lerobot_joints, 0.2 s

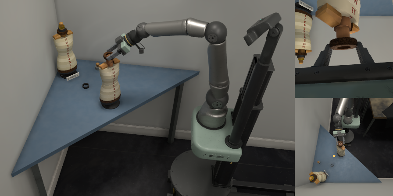R joints 3 7 -17 105 50 32 116, 616 -104 353, 75 14 -64, -18 98 0, 55. Torso joints 393. Base. Camera 352 1249 1364, 3 -72 -69, -99 -9 6
{"j1.pos": 2.7, "j2.pos": 7.0, "j3.pos": -17.0, "j4.pos": 105.2, "j5.pos": 50.5, "j6.pos": 31.8, "j7.pos": 115.7, "grip.pos": 50, "t1.pos": 392.7, "forward.pos": 0.0, "left.pos": 0.0, "turn_left.pos": 0.0}

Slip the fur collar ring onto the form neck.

{"j1.pos": 3.3, "j2.pos": 7.6, "j3.pos": -16.4, "j4.pos": 106.8, "j5.pos": 53.5, "j6.pos": 30.5, "j7.pos": 112.3, "grip.pos": 47, "t1.pos": 392.7, "forward.pos": -0.2, "left.pos": 0.0, "turn_left.pos": 0.0}
